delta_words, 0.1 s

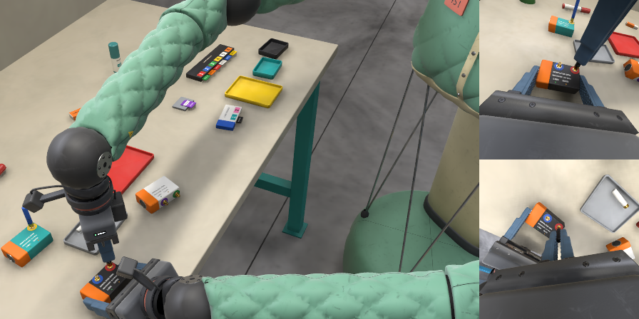R -225 693 547, 1 100 0, -35 1 94, 7. L -222 742 511, -76 45 48, 54 0 84, 74. Camera 761, 0 67 75, 100 0 0

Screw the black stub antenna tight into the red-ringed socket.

R left 2 tipaway 1 cw 26 close 7 L right 1 away 1 cw 1 close 10
